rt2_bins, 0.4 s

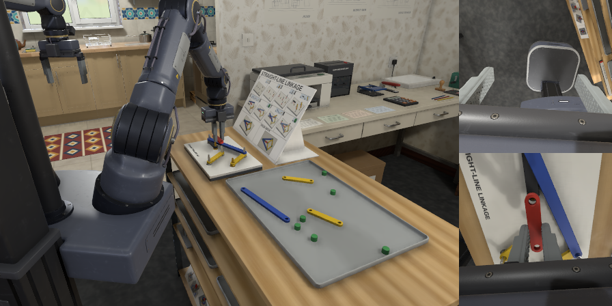R 534 -278 86, 0 -1 -100, 52 -85 0, 15. L 402 192 326, 0 0 -100, 0 -100 0, 110. Base. Camera -544 -484 536, 89 14 -42, 14 -99 -2

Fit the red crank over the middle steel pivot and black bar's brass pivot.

0 127 127 127 128 128 128 254 128 128 128 128 128 128 0 128 128 128
